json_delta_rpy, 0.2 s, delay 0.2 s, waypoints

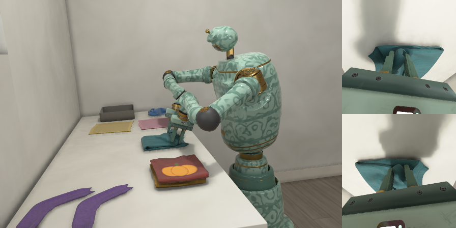R 425 -76 839, 32 15 -93, -95 0 -32, 28. L 427 78 838, 32 -16 -93, 94 -1 33, 26. Base. Camera 635 1463 1282, -13 -97 -22, -99 15 -6

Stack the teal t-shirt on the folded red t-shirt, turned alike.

{"right": {"position": {"x": -19.8, "y": 3.0, "z": 10.0}, "rotation": {"roll": -0.4, "pitch": 7.0, "yaw": 0.0}, "grip": 0.37}, "left": {"position": {"x": -19.8, "y": 3.0, "z": 10.0}, "rotation": {"roll": 0.4, "pitch": 6.8, "yaw": 0.1}, "grip": 0.37}, "base": {"forward": 0.2, "left": 0.0, "turn_left": 0.0}}
